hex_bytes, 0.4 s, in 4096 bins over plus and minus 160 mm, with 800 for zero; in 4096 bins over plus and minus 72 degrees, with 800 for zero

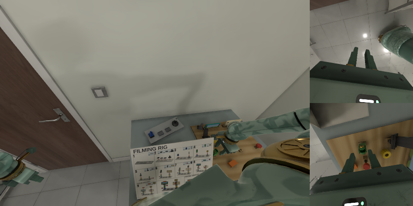R 397 640 283, -2 100 -1, -16 1 99, 39. L -588 628 133, 0 100 1, 96 0 -27, 22. Base. Camera 1607, 0 67 74, 100 0 0

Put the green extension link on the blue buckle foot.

80981F8538037F27F3A53800800800800800800CD6800800800
